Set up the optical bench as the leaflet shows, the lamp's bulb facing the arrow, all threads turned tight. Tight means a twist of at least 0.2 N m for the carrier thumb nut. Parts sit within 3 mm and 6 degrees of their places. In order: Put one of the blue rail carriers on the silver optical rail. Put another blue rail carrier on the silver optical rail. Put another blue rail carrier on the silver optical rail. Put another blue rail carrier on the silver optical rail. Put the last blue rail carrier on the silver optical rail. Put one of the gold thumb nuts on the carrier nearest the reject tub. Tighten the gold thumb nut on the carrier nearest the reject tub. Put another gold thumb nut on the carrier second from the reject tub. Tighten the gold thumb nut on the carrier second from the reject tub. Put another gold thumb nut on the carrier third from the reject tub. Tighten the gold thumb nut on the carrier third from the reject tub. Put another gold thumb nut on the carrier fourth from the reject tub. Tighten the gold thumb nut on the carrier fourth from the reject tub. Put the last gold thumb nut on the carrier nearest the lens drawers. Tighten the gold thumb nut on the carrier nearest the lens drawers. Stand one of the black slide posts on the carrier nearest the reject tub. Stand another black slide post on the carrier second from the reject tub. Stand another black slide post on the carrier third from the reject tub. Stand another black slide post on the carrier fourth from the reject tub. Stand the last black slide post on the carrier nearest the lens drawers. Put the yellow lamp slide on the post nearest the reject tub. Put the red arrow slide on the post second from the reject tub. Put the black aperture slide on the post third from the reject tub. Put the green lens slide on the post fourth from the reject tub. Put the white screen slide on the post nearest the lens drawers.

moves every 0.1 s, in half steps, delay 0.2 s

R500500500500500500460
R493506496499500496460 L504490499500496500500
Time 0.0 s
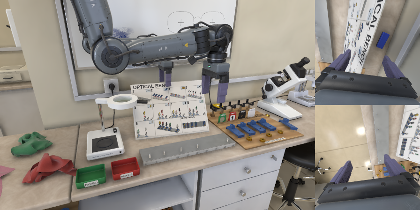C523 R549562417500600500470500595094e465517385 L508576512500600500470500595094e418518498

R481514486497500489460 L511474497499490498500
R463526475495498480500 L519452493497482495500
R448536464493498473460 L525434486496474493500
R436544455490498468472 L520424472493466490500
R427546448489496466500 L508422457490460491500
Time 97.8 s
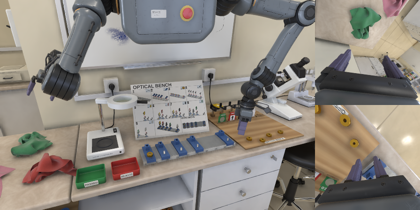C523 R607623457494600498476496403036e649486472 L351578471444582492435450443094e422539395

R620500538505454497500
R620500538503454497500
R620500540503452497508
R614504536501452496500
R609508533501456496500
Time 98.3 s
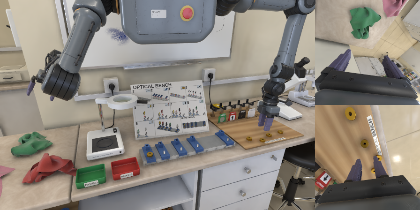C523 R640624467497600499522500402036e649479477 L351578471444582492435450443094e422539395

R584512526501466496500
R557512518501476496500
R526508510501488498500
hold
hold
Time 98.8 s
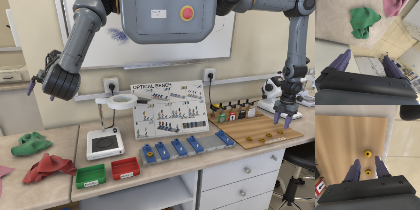C523 R663626474500600500552500415044e649482475 L351578471444582492435450443094e422539395

hold
R501522498
R501544498
R499548498
R500538500
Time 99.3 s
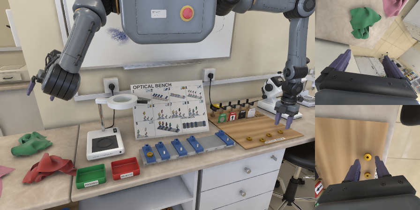C523 R664629474500600500553500415044e649486473 L351578471444582492435450443094e422539395

R501520502
hold
hold
R501500498500500500460
R499500498500500500460
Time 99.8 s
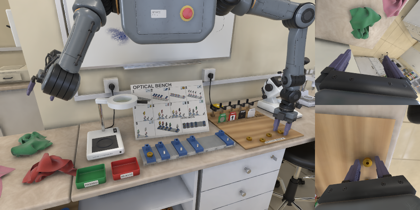C523 R664636474500600500552500415044e648492471 L351578471444582492435450443094e422539395

R498500499500500500460
hold
R502500501500500500467
hold
hold
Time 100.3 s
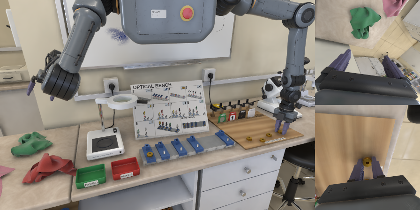C523 R664636473500600500552500415026e648492471 L351578471444582492435450443094e422539395

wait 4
R483484495500486500500
R464468488496472499500
R439464479493452496500
R413464471491432495500
R398468465488422497500
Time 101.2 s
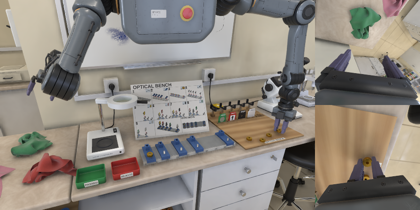C523 R659631472502600498565497424026e649485474 L351578471444582492435450443094e422539395

R396472462486420498500
R394482464485422500500
R390490463485422500500
R386496462485422502500
R386500464484422504500
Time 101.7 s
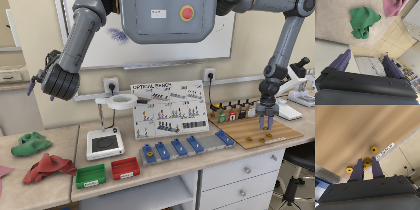C523 R630624462509599490599490489026e649484475 L351578471444582492435450443094e422539395

R388500464484422506500
R388500464485422508500
R386500464487422511500
R384500463487422511500
R384500463488422513500
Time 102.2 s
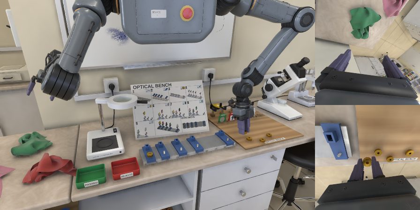C523 R598624453513598484580499561026e646502468 L351578471444582492435450443094e422539395

R386500464488424513500e458588488
R386500464490424514500
R383500465493422517500e437590524
R384500463493422517500e419596552
R384502467496422515500e398600552
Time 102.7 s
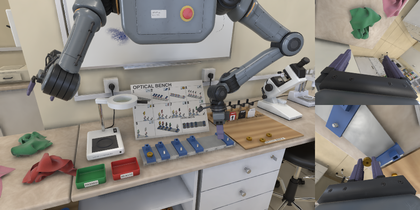C523 R566624443513598484517514598026e633527467 L351578471444582492435450443094e422539395

R384502467498422516500e385594526
R384502461500422515500e379586495
R386500462503422513500e374576475
R384500463503422513500e368562467
R384500467504424514500e369544469
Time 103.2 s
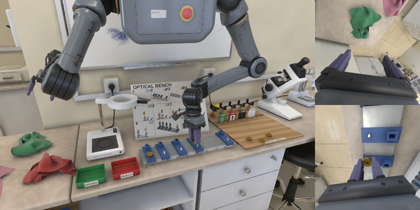C523 R534624434508599492442511581026e601552474 L351578471444582492435450443094e422539395

R392500470506428510500e378532474
R417500477506444508500e405518482
R445498482505462505500e434508492
R473498492501480502500e468502497
hold
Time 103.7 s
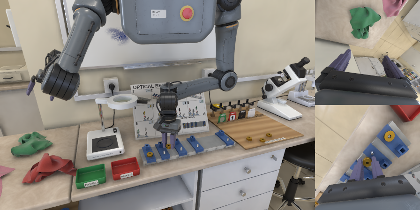C523 R507624427501600499406501534026e574559469 L351578471444582492435450443094e422539395

hold
hold
hold
hold
R500510500
R499520502
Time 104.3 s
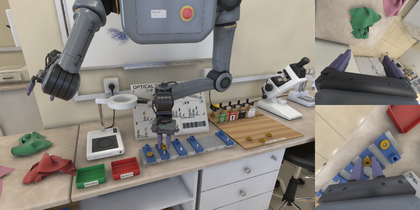C523 R504624426500600500403500525026e570559469 L351578471444582492435450443094e422539395

R499520504
R500514500500500500500
R501512498e477498523
R500512500e474496526
R499508502
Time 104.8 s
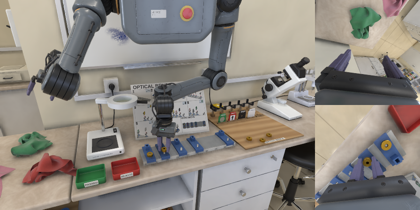C523 R504628426500600500403500526026e565559477 L351578471444582492435450443094e422539395

R500504500
hold
hold
R500504500500532500500e501500502
R500504500500566500500
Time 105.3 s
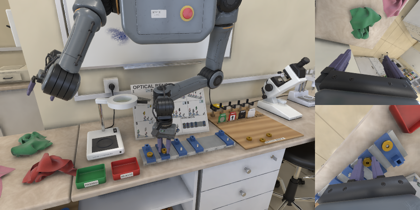C523 R504629426500600500403500525026e563558478 L351578471444582492435450443094e422539395

R500504500500590500500
R500502500500606500500
R500502500500614500500
R499502502498616499500
R498502501498614499500
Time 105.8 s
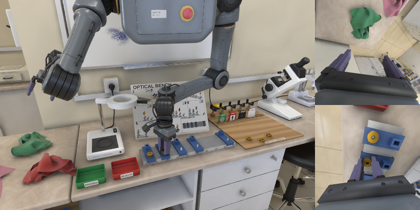C523 R504629426500600500456500590026e571559476 L351578471444582492435450443094e422539395

R498502501501614498500
R498502501501616498500
R499502502500616500500
R499502502500614500500
R499502504500614500500
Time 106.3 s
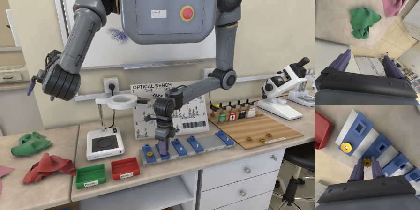C523 R504629426500600500559500581026e578558474 L351578471444582492435450443094e422539395

R499502504500616500500
R499502504500614500500
R499502504500612500500
R499502504500612500500
R501502504500614500500e500502477
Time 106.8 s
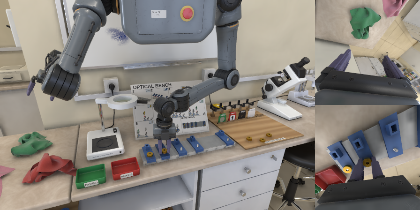C523 R504629426500600500599500485026e580558472 L351578470444582492435450443094e422539395

R501502504500614500500
R501502502500612500500
R501502502500612500500
R501502502500612500500
R501502502500612500500
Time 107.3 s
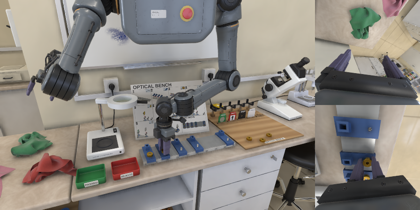C523 R504629426500600500533500405026e579559465 L351578471444582492435450443094e422539395

R501502502498612499500
R501502502498612499500
R499502502500612500500
R499502502500614500500
R499502502500614500500
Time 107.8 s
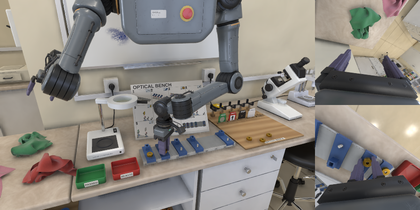C523 R504629426500600500432500427026e578558452 L351578471444582492435450443094e422539395

R499500502500612500500
R499500502500612500500
R499500502500612500500
R499500502500612500500
R499500502500612500500e495470438
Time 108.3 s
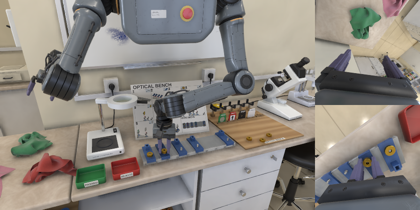C523 R504630426500600500403500526026e578551429 L351578471444582492435450443094e422539395

R499500502500612500500
R499500502500612500500e490468447
R499500502500612500500
R499500502500610500500e484468452
R499500502500596500500
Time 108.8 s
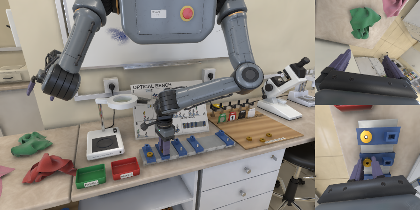C523 R504630426500600500478500597026e576542413 L351578471444582492435450443094e422539395

R499500502500576500510
R499500502500544500509
R499500502500514500500
hold
hold
